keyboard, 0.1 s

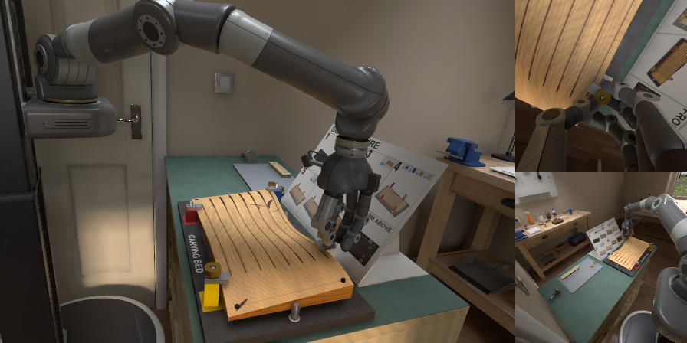R 185 308 555, 0 100 0, 73 0 68, 16, tips 0 -18 174, 30 8 177, 0 21 178, -30 -4 172. Base. Camera 407, 3 32 95, 100 -9 0

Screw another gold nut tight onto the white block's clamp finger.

> e1 x14 thumb 0 -12 6 index 0 6 3 middle 0 9 4
